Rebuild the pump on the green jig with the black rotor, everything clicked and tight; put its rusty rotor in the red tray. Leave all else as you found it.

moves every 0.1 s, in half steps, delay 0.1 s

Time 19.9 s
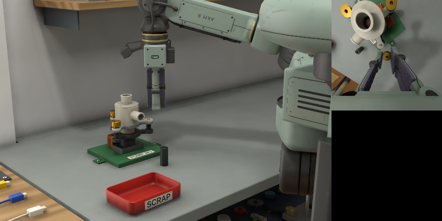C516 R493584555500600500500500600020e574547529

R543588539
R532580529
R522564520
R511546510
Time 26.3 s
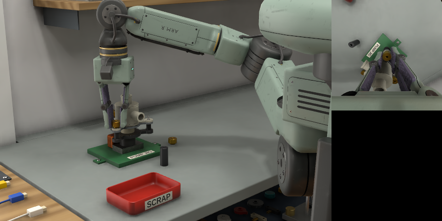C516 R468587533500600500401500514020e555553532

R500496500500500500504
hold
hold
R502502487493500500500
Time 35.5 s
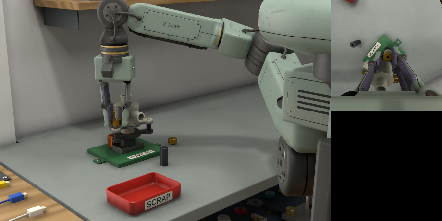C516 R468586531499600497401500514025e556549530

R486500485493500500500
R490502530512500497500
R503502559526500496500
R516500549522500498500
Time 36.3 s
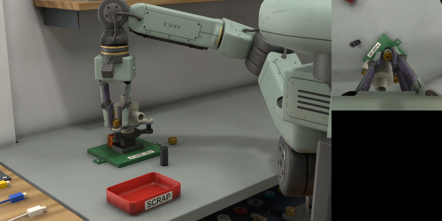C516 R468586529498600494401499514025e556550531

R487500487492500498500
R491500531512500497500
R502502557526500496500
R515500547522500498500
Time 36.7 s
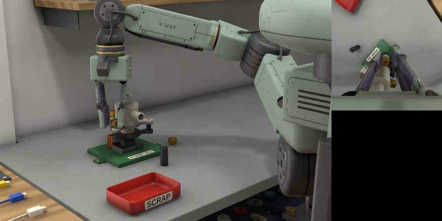C516 R467586531500600496401501514027e554550531

R517500516509500499500
R509500469488500503500
R497498441473500505500
R488498451478500502500
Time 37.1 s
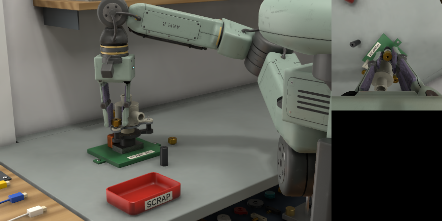C516 R469586531499600497401499514025e556549530

R486500485493500500500
R493500530512500497500
R503502559526500496500
R515500547521500496500
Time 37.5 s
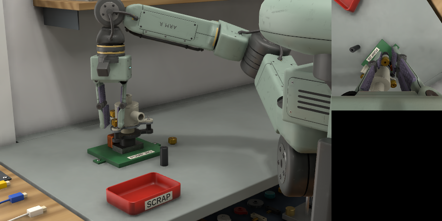C516 R468586533500600499401501514025e554549530

R514500515
R509500469488500503500
R498498440473500505500
R488498453476500503500
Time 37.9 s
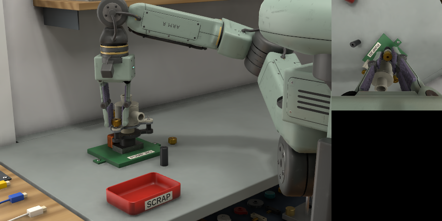C516 R469586532499600498401499514026e556549530

R485500483490500499500
R492502529512500497500
R503502559527500495500
R516500549524500497500
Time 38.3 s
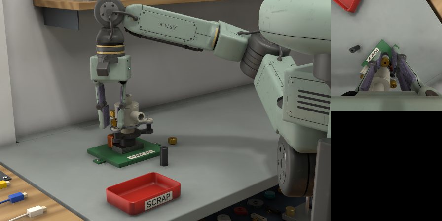C516 R467586531500600496401501514026e554550531

R516500514507500500500
R508500467488500503500
R497496441473500505500
R487496452476500503500
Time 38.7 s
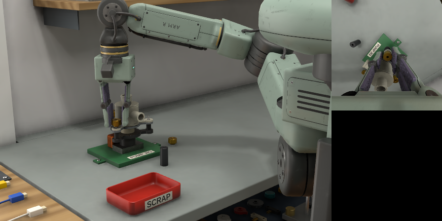C516 R469586531499600497401499514025e556549530

R486500485491500501500
R495502519508500498500
R509502541520500497500
R512500535517500497500
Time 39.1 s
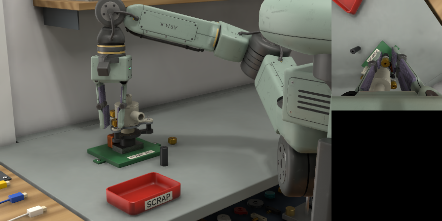C516 R467586530499600494401500514024e554551531

R505500516
hold
R500500500500500500488
hold
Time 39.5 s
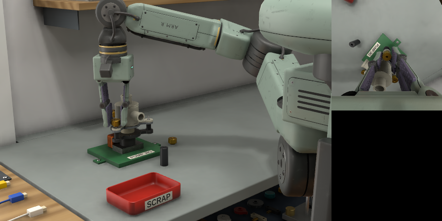C516 R468586533500600500401500514024e555549530

hold
hold
hold
hold
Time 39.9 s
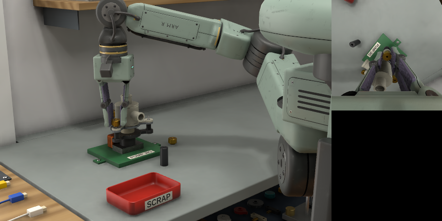C516 R468586533500600500401500514021e555549530

hold
R500498500
R500496500
hold
hold
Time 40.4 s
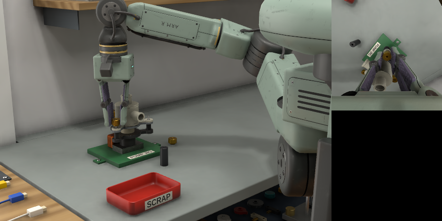C516 R468586533500600500401500514020e555549530

hold
R499480498
R498462497
R496468482
R494492464
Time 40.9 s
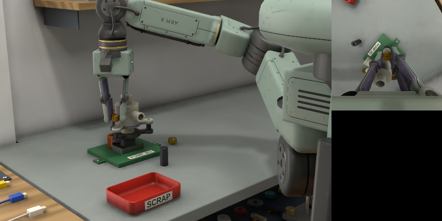C516 R468582533500600500401500514020e555547530

R491530447
R488560439e499512506
R488584442500500500500
R490590445
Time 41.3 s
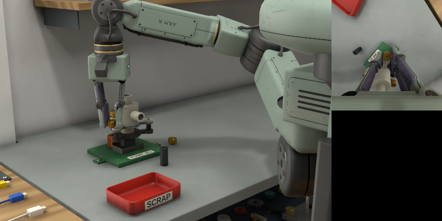C516 R466586524500600500401500514020e554547530

R494580459
R496564474
R497546488
R499530494
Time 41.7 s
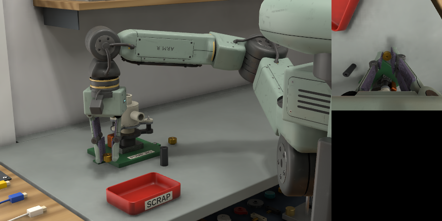C516 R465603515500600500401500514020e553553532

R500518500
R500512500
R500508500
R500506500500500500511
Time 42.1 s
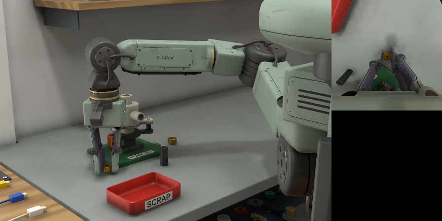C516 R465608514500600500401500514020e553555532

hold
hold
hold
hold
